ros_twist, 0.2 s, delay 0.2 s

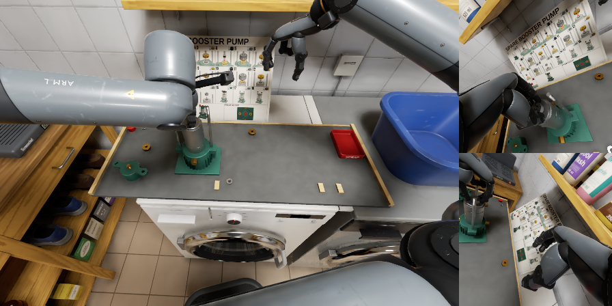R 583 -256 276, 0 -1 -100, 81 58 -1, 67, tips 16 5 124, 27 88 125, 6 89 125, -13 41 67. L 527 1 207, 0 0 -100, -100 -8 0, 20, tips 17 -26 124, 25 -63 125, 6 -62 126, -13 -40 67. Base. Head -12 52. Camera 125 -16 546, 61 -13 -78, -21 -98 0

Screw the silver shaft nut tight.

right_twist: {linear: {x: 0.000, y: 0.000, z: 0.000}, angular: {x: 0.00, y: 0.00, z: 0.00}}
right_gripper: {position: 0.068}
right_thumb: {thumb_x: 0.000, thumb_y: 0.000, thumb_z: 0.000}
right_index: {index_x: 0.000, index_y: 0.000, index_z: 0.000}
right_middle: {middle_x: 0.000, middle_y: 0.000, middle_z: 0.000}
right_ring: {ring_x: 0.000, ring_y: 0.000, ring_z: 0.000}
left_twist: {linear: {x: -0.004, y: 0.000, z: 0.001}, angular: {x: 0.00, y: 0.01, z: -0.39}}
left_gripper: {position: 0.002}
left_thumb: {thumb_x: 0.005, thumb_y: -0.015, thumb_z: -0.007}
left_index: {index_x: -0.005, index_y: 0.009, index_z: -0.004}
left_middle: {middle_x: 0.000, middle_y: 0.009, middle_z: -0.004}
left_ring: {ring_x: 0.000, ring_y: 0.000, ring_z: -0.008}
cmd_vel: {linear: {x: 0.000, y: 0.000}, angular: {z: 0.00}}
head: {pan: 0.00, tilt: 0.00}
